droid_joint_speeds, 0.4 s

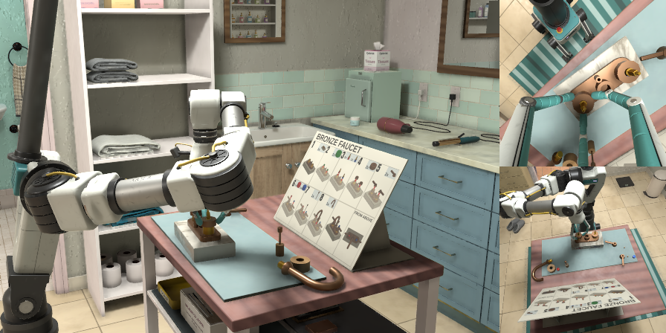R joints 117 46 -82 112 -72 104 -131, 439 -130 101, 0 0 -100, 94 34 0, 39, tips 0 -25 200, 23 12 200, -23 15 200. Torso joints 189. Base. Camera -34 -1403 581, 41 88 -25, 91 -42 -1

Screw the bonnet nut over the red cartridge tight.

[0.18, 0.01, -0.22, 0.01, 0.07, -0.12, 2.03, 0.88, 0.000, 0.057, -0.022, -0.082, -0.046, -0.033, 0.081, -0.047, -0.033, 0.000, 0.000, 0.000, 0.000]
